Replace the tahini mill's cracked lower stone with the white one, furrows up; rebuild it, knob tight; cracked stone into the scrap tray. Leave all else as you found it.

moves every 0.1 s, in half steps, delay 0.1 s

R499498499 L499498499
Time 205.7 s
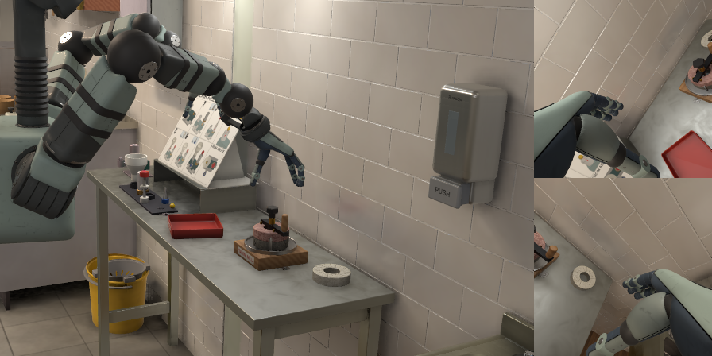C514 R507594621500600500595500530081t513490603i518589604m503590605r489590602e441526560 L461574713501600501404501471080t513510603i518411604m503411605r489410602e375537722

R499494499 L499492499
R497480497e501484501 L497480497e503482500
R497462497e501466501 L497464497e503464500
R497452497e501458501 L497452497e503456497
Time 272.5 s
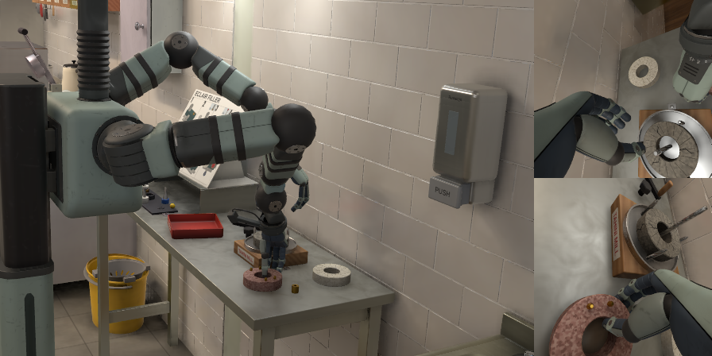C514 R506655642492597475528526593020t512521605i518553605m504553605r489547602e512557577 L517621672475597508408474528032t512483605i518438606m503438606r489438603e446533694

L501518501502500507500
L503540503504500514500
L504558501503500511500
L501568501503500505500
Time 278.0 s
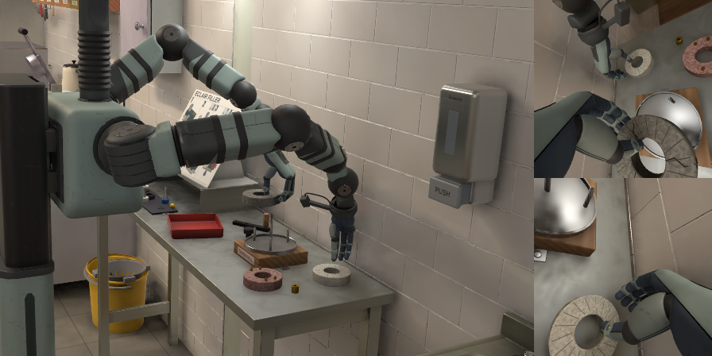C514 R547649653492596475528526592033t512516605i518562605m504562606r490562602e511561591 L505620684476597509409475534019t513478605i517446605m503446606r490452602e436527704

R497526500 L418498561500512503500e441492557
R497522497 L418506561501512501500e442494550
R497516497 L421516561501512501500e446500545
L424526558499514501500e450508544
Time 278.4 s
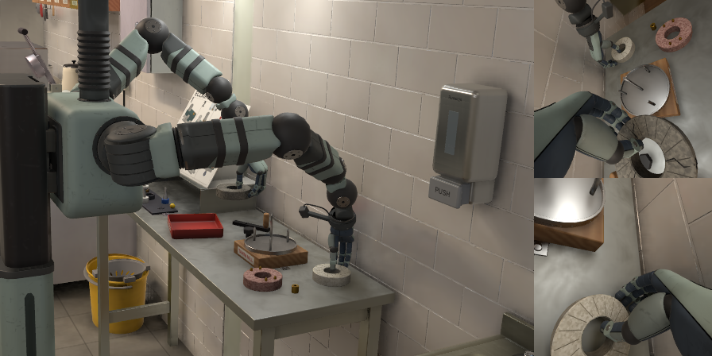C514 R547654653492596475528526592033t512516605i518562605m504562606r490562602e511564592 L487622698477597512413474542019t513478605i517446605m503446606r490452602e422526716

R499500499 L425532557499514501500
L427534558501514501500
L425536557501514501500
L427536555501514501500
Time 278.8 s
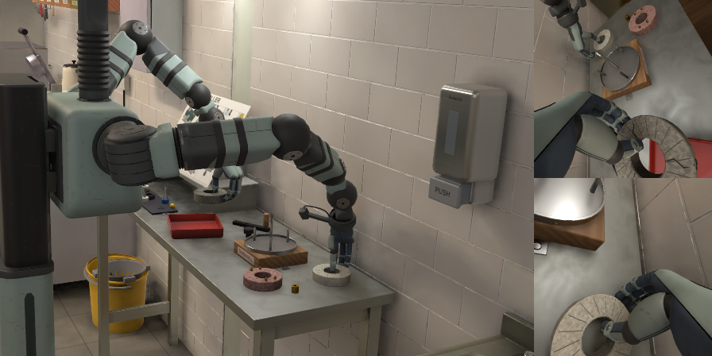C514 R547654653492597475528526592033t512516605i518561605m504562606r490562602e511564592 L471630710478597513418474551019t513478605i517446605m503446606r490452602e410529725

L435544549501514501500
L450556538501514501500
L466564523501512501500
L485560508
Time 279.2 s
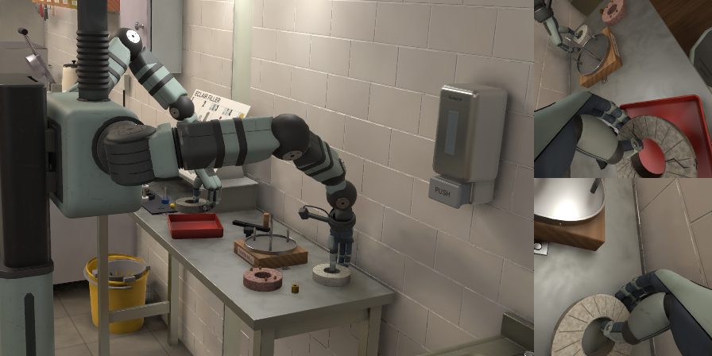C514 R547654653492596475528526592033t512516605i518561605m504562606r490562602e511564592 L459643719480597516424474559019t513478605i517446605m503446606r490452602e406536731

Ri500501500 L496548499501502501500
L500532497
L501520496
L500516497
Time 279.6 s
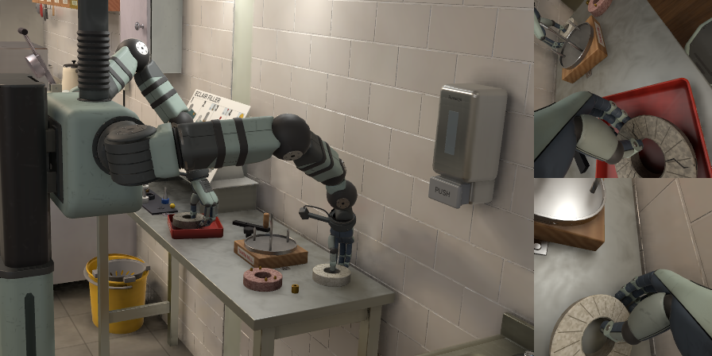C514 R547654653492596475528526592033t512516605i518561605m504562605r490562602e511564592 L459651720479597516424474560019t513478605i517446605m503446606r490452602e410541732

L500510497
Ri500501500 L500502497
hold
hold
hold
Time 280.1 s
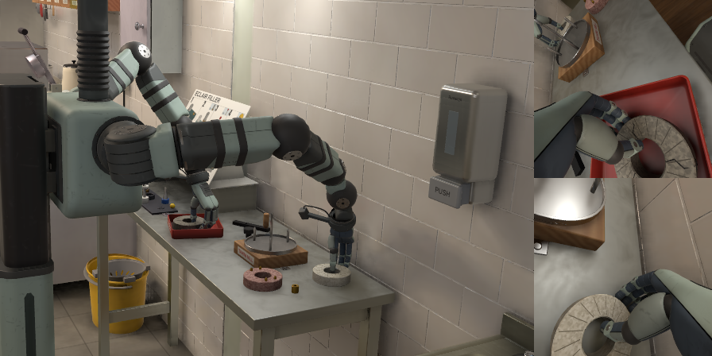C514 R547654653492597475528526592033t512516605i518562605m504562605r490562602e511564592 L459653720480597516424474560019t512478605i517446605m503447605r490452602e411543733

hold
R500500497
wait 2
Rt500502500i500499500m500498500r500498500 L499500499500500500500t500479494i500513496m500506498r500501500
Rt500506500i500496500m500495500r500495500 L499498499t500493498i500504499m500502499
Rm500494500 Lt500501500i500499500m500499500r500499500
Rt500505500i500496500m500494500r500495500
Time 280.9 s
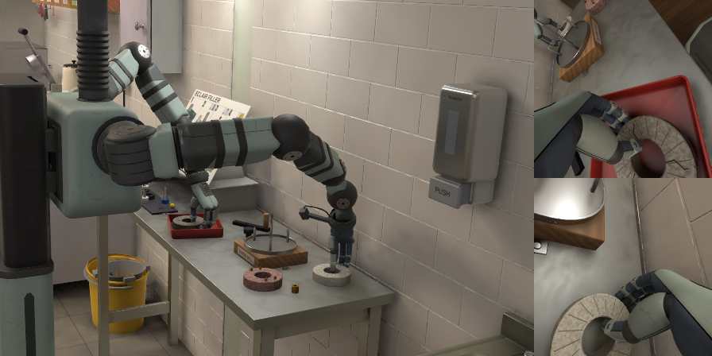C514 R547655653492596475528526592026t513520605i518559605m504558606r490558602e511565592 L459653720480597516424474560021t512480605i518446605m503446605r490452602e411543733

Rt500500499i500496500m500494500r500495500 Li500499500m500499500r500498500
Rt500499500i500495500m500499500r500495500 Lt500500499i500499500m500499500
Ri500495500r500495500 Lt500502500i500497500m500497500r500497500
Ri500499500m500499499r500495500 L500494497t500505500i500493500m500493500r500492500e497504503
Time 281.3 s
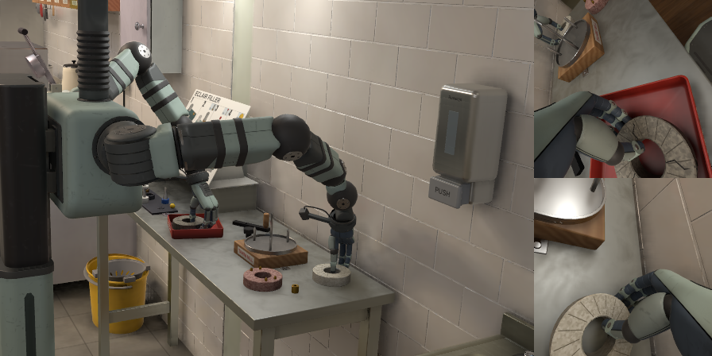C514 R547655653492596475528526592024t512519605i518556605m504556606r490553602e511565592 L459653720480597516424474560024t512481604i518444605m503445605r490450602e411543733

Rt501512497i500496498m500495498 L500480497r500488500
Rt502520494i499492497m500493498 L499462499t500502500i500496500
Rt501514497i499495499m500496499 L500440500500498500500t500499500
R500496497t501514496i499493498m500495498 L504428501500492497500
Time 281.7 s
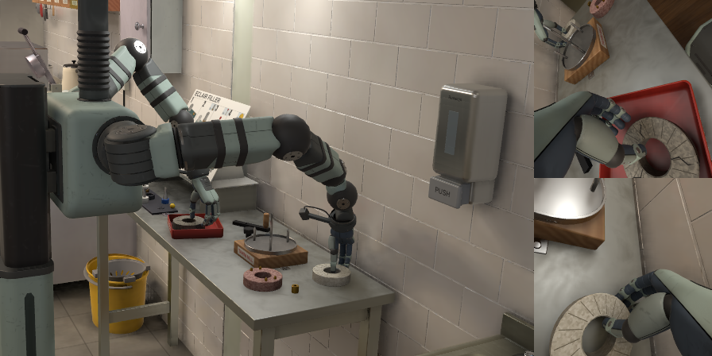C514 R547655653492596475528526592021t513522604i517555605m503554605r490550602e511564592 L459646720480597516424474559034t512485605i518438605m503438605r490439602e407538732

R497486497t501516495i500491497m500494498r500497499 L513444504500480494500r500499500
R499472499t501518495i500489497m500493498 L520468507500470494500
R499452501t501521493i500488496m501492497 L525486511500468494500
R493434505t501523492i499487496r500499499 L525496511501466493500
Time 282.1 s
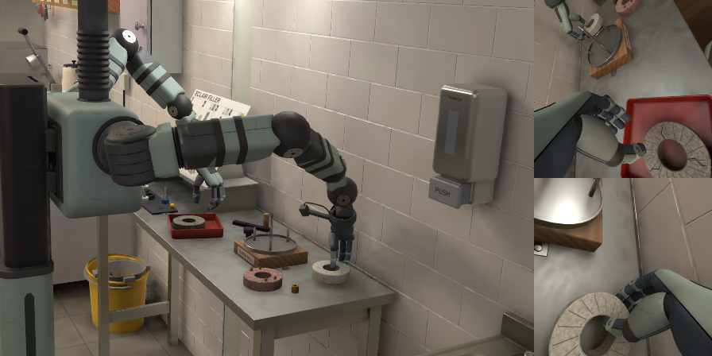C514 R547650653492597475528526592020t513522604i518555605m503554605r490548602e511561591 L464637721481597512413478544033t513484605i518438605m503438605r490438602e403534731

R478424515t501526490i499486495m501491496 L523500510501466493500
R463422529 L522500509501466493500
R451422542r500498499e484460518 L523502510500466492500
R443426548e484468524 L523504510500466492500
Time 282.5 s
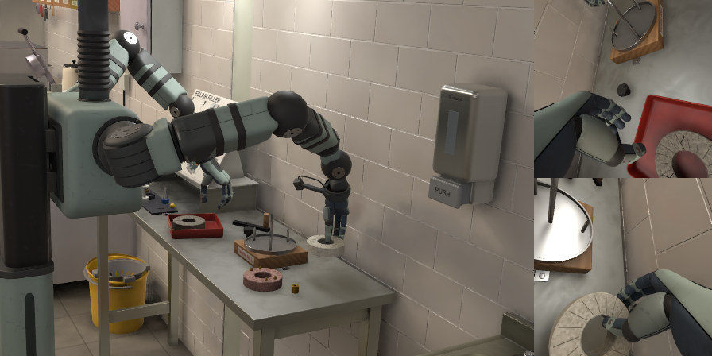C514 R542636657493597475528526592020t513522604i517555605m504554605r489549602e509553591 L469638723483598508404482522033t513484605i518438605m503438605r490438602e403535731

R438430552e479464529 L523502510501466493500
R438436552 L523500507501466493500
R435452555 L523500507501466493500
R434470556 L525500509501466493500
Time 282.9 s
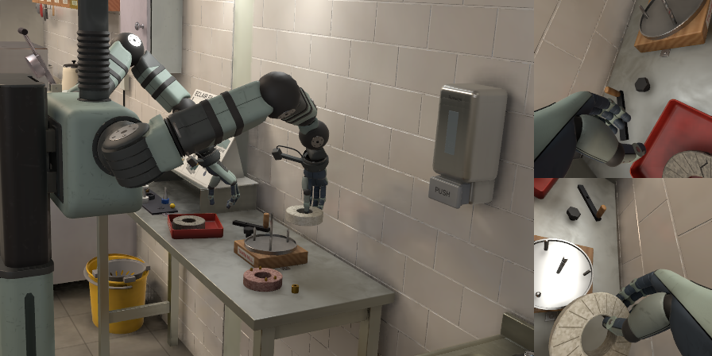C514 R526621671493597475528526592020t513522604i517555605m504554605r489548601e503543598 L475638726488599504401488493033t513484605i518438605m503438605r490438602e407537731

R434486556 L525502509500466492500
R438496552 L525502509500466492500
R450500541 L522502509501466493500
R465500527 L523500507501466493500e531510493
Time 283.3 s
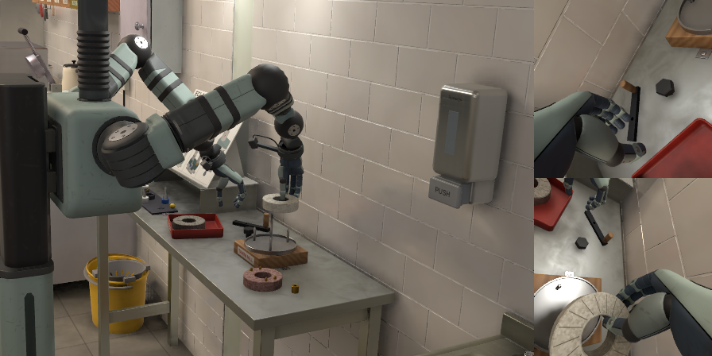C514 R513620682492597475528526592020t513522604i517555605m504554605r489548601e498542607 L481639729493600501406494467033t513484605i518438605m503438605r490438602e413538730

R481498512 L524500506501466493500
Rt500525490r501499500 L526500507501466493500
L524500506501466493500
R498496496 L523500507501466493500
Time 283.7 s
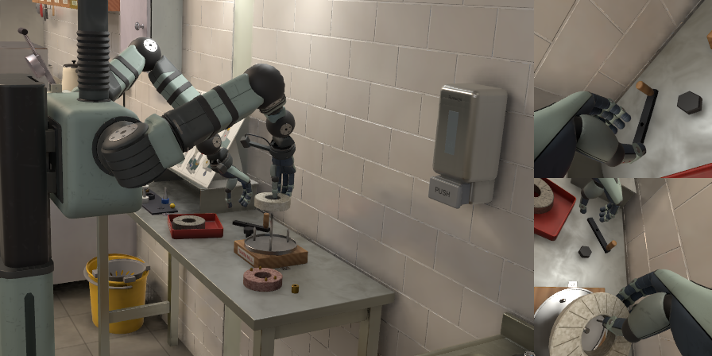C514 R511620684492597475528526592020t513522604i517555605m504555605r490549602e497542609 L486640731498600500415498447033t513484605i518438605m503438605r490438602e418539728

L523502507501466493500
L522502509501466493500
L523500507501468493500
L522500506501470493500
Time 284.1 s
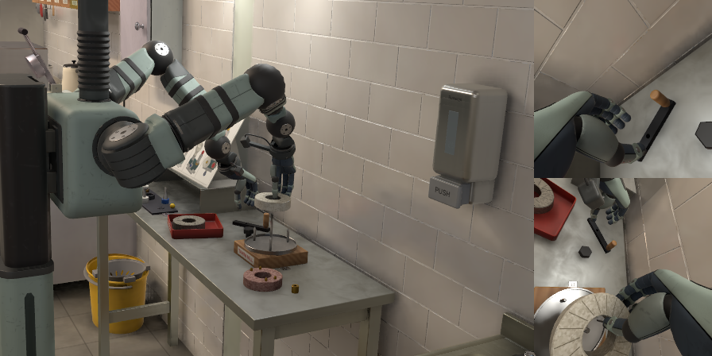C514 R511620684492597475528526592020t512522604i517555605m504555605r490549602e497542609 L492640733504600500434503425033t513484605i518438605m503438605r490438602e429541723

L516500503500476494500
L509500502500484497500
L503498500501492499500
hold
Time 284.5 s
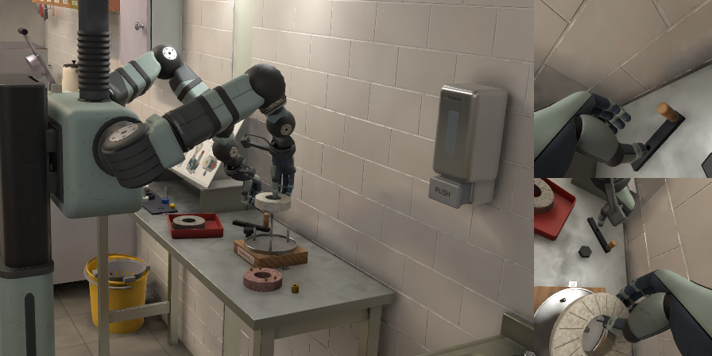C514 R511620684492597475528526592020t512522604i517555605m504555605r490549602e497542609 L495641734507600501444505417033t513484605i518438605m503438605r490438602e433543720

hold
hold
L499498499
R498506496
R497522497
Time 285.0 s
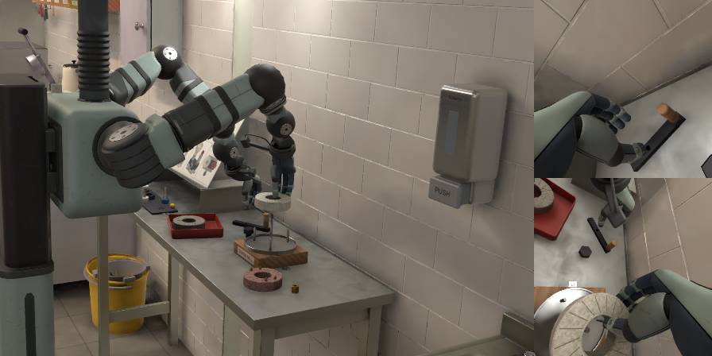C514 R511621684492597475528526592020t512522604i517555605m504555605r490549602e498543609 L495641734507600501444505417033t513484605i518438605m503438605r490438602e433543720

R497538497
R497550497
R498552496
R498546496
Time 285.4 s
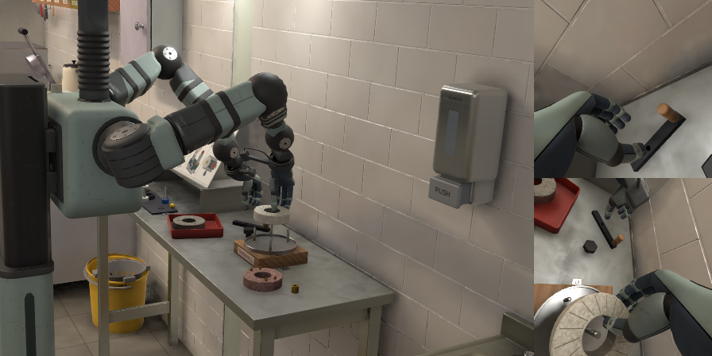C514 R510632684492596475528526592020t512522604i517555605m504555605r490549602e499548611 L495641734507600501444505417033t513484605i518438605m503438605r490438602e433543720

R497536497e509532505
R497526497
R500520497
R499520499
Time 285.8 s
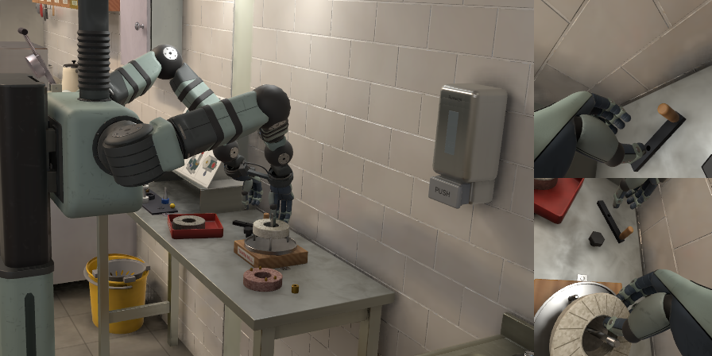C514 R510639684492597475528526592020t512522604i517555605m504555605r490549602e501554611 L495641734507600501444505417033t513484605i518438605m503438605r490438602e433543720

R497520497
R498518496
R500516497
R499514499
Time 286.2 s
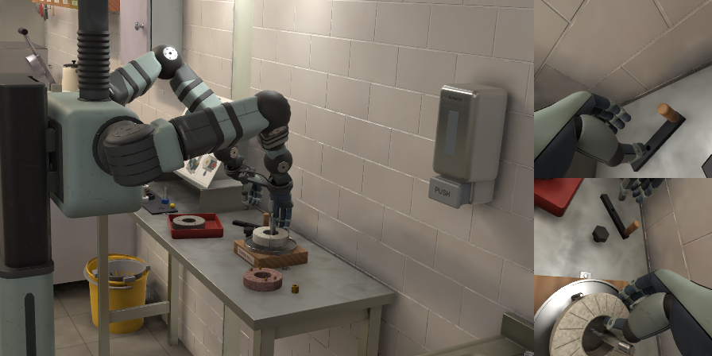C514 R510644684492597475528526592020t512522604i517555605m504555605r490549602e501557612 L495641734507600501444505417033t513484605i518438605m503438605r490438602e433543720

R499510499
Rt501524491m500489496
hold
hold
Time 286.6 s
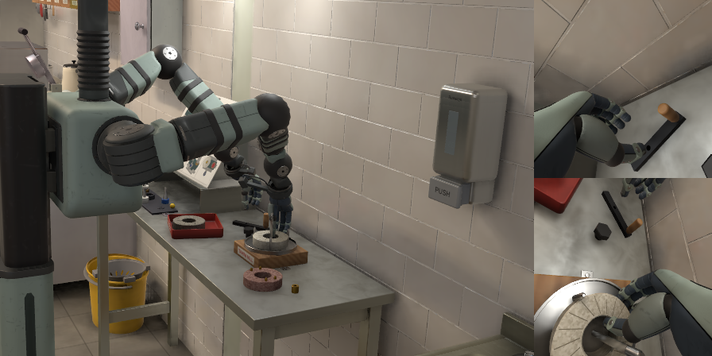C514 R510646684492597475528526592020t512522604i517555605m503554605r490549602e501558613 L495641734507600501444505417033t513484605i518438605m503438605r490438602e433543720

R498500496t500519494i500490497m500492497r500499500
R498498496t500507498i500497499m500498499
Rt500499500i500501500m500501500r500501500
hold
Ri500501500m501501500r500502500
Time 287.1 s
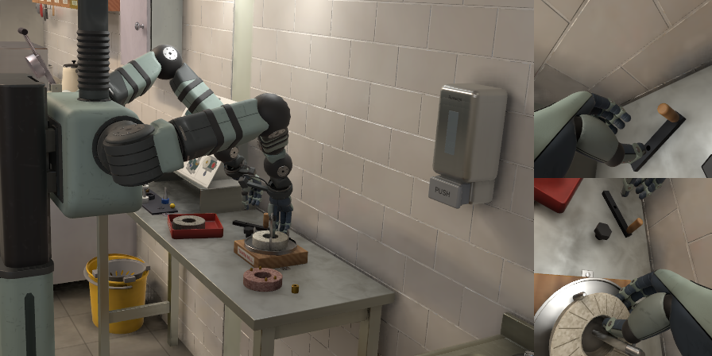C514 R510646684492596475528526592024t513520604i517557605m503555605r490550602e501557613 L495641734507600501444505417033t513484605i518438605m503438605r490438602e433543720

Rt500500499i500501500m500502500
Rt500498500i500503500m500504500r500503500
R499496499t500495500i500506500m500508500r500508500
R499480499t500494500m500509500r500511500
R500460497i500503500m501508500
R498434496t500495500m500502500
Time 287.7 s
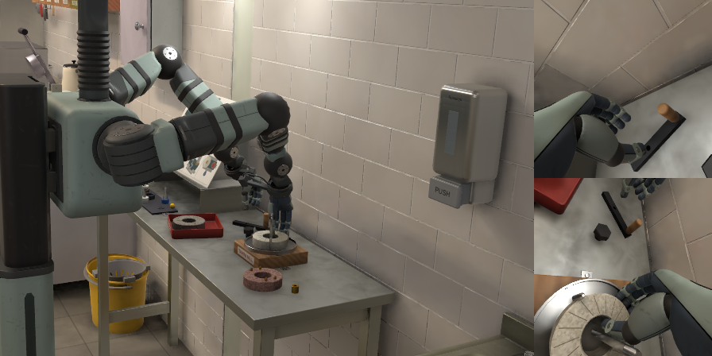C514 R510643684492596475528526592032t513518604i517562605m503563605r490559602e501555612 L495641734507600501444505417033t513484605i518438605m503438605r490438602e433543720

R497418495m500499500
R496412483m500497500
R495418469t500497501m500498500
R494448438t500499501e514466440
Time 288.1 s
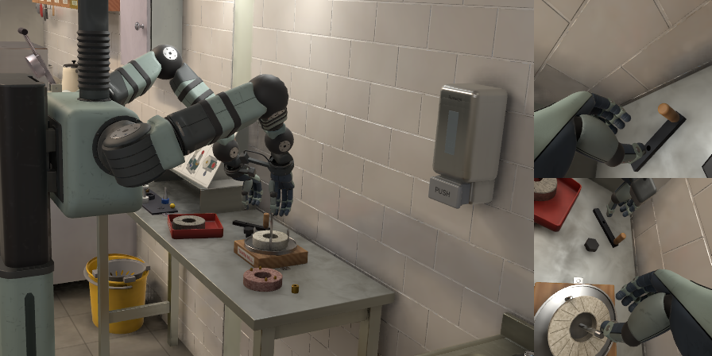C514 R510626682492596475528526592035t513515604i517562605m503563605r490562602e499543607 L495641734507600501444505417033t513484605i518438605m503438605r490438602e433543720

R489480410t500502500e525480415
R487496394e524486404
R487500392e519490404
R487514397t500501500
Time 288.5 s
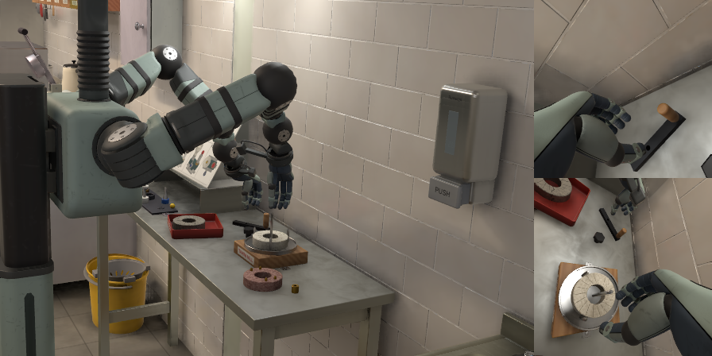C514 R508621663492597475528526592034t513516604i517562605m503562605r490562602e504539586 L495641734507600501444505417033t513484605i518438605m503438605r490438602e433543720

R488534406
R490558427
R493574451500498500500
R495566469
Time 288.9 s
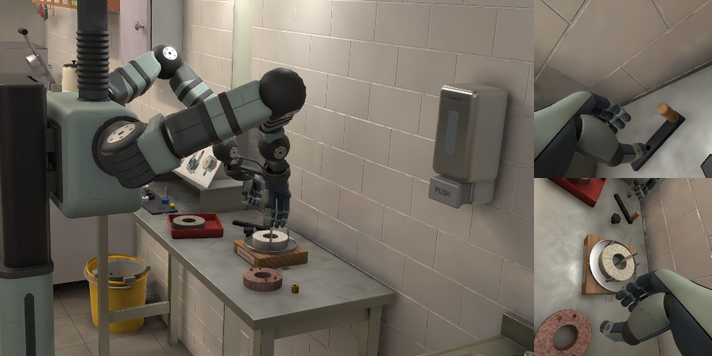C514 R507631645492597475528526592033t513516604i517562605m503562605r490562602e508544573 L495641734507600501444505417033t513484605i518438605m503438605r490438602e433543720

R496546483
R497522492
hold
hold
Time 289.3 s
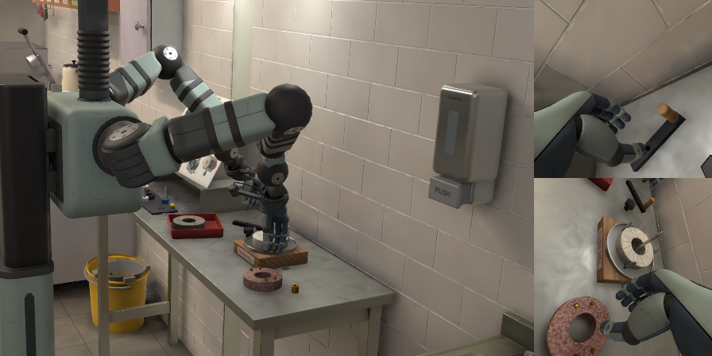C514 R506639641493597475528526592033t513517604i517562605m503562605r490562602e509548573 L495641734507600501444505417033t513484605i518438605m503438605r490438602e433543720

hold
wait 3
R499498501
hold
hold
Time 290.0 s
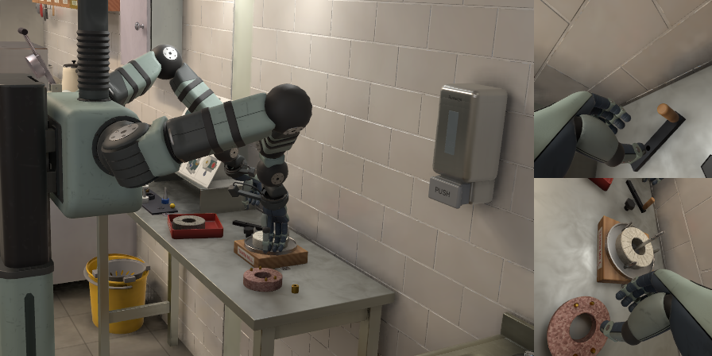C514 R506639642493597475528526592033t513517604i517562605m503562605r490562602e509548573 L495641734507600501444505417033t513484605i518438605m503438605r490438602e433543720

hold
R497514497
R497530497e509528505
R499542499
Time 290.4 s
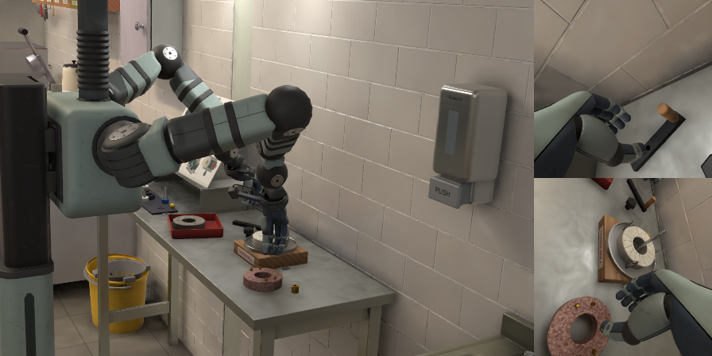C514 R506643641493597475528526592033t513517604i517562605m503562605r490562602e510550574 L495641734507600501444505417033t513484605i518438605m503438605r490438602e433543720

R500548497500502500500
R499540499
R499530499500500500500
R497524500
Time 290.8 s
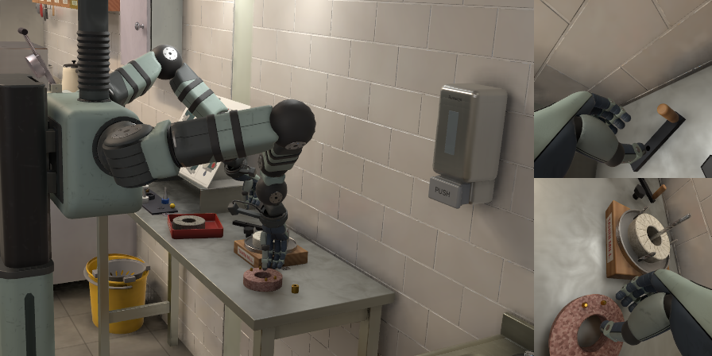C514 R506652641492596475528526592033t513517604i517562605m503562605r490562602e511556576 L495641734507600501444505417033t513484605i518438605m503438605r490438602e433543720

R499520499
R499512499
hold
hold
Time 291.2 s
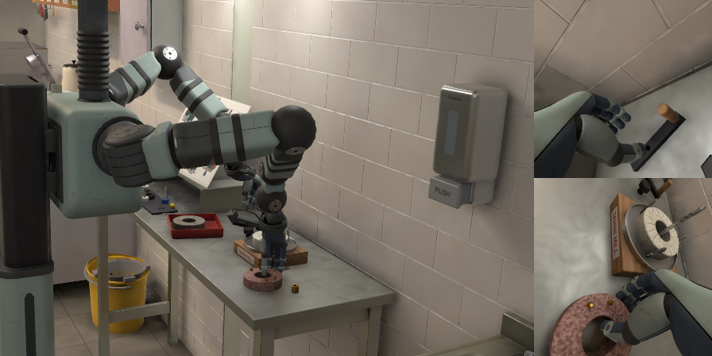C514 R506655641492597475528526592033t513517604i517562605m503562605r490562602e512558576 L495641734507600501444505417033t513484605i518438605m503438605r490438602e433543720

Rt500501500i501499500m500499500r500499500
Rt500505500i501496500m500495500r500495500
hold
Ri500496500m500495500r500495500
Ri500496500m500495500r500495500
Rt500499500m500495500r500495500
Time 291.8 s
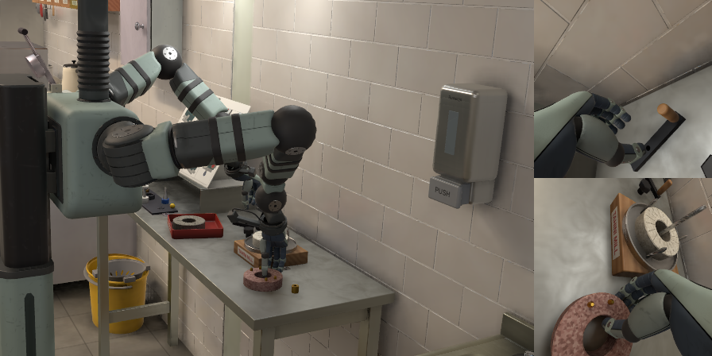C514 R506655641492596475528526592024t513520605i518558605m503557605r490556602e512558576 L495641734507600501444505417033t513484605i518438605m503438605r490438602e433543720

Rt500501500i500501500m500500499
Rt501512497i499496499m500499499
Rt502523493i499491497m500497498
Rt502527490i499486495m500493497
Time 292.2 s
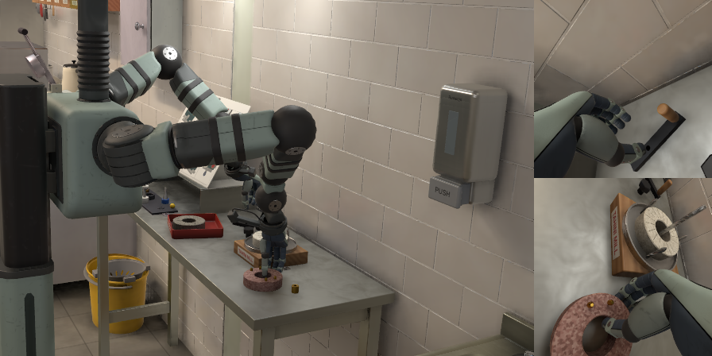C514 R506655641492596475528526592021t513523604i518557605m503556605r490552602e512558576 L495641734507600501444505417033t513484605i518438605m503438605r490438602e433543720

R499496499t502523491m500492497
R499488499t502523491i500484495m501490497r500499500
R499474499
R499454501
